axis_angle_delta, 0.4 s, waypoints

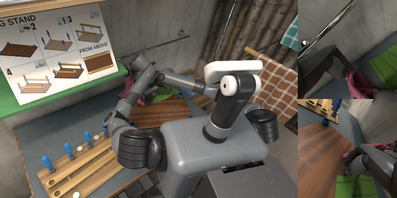R 614 35 834, 1 -1 -100, 5 100 -1, 11, tips 16 33 123, 25 60 125, 6 60 125, -14 60 121. L 721 121 958, 7 3 -100, -94 -34 -8, 0, tips 8 -32 122, 23 -39 120, 6 -48 125, -13 -48 121. Base. Camera -217 283 1730, 67 -20 -71, -23 -97 7

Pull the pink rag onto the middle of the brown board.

right position: -0.3 -0.1 -2.0; rotation: 0.05 0.96 0.26 0.8; gripper: 1.1; thumb: 0.2 0.2 0.1; index: 0.0 0.5 0.2; middle: 0.0 -0.1 0.0; ring: 0.0 0.0 0.0
left position: 0.7 -0.4 1.4; rotation: -0.36 -0.91 -0.22 0.5; thumb: 1.2 -2.8 -1.1; index: -0.1 0.8 -0.5; middle: 0.0 0.9 -0.6; ring: 0.0 0.0 0.0
base: 0.0 0.0 0.0
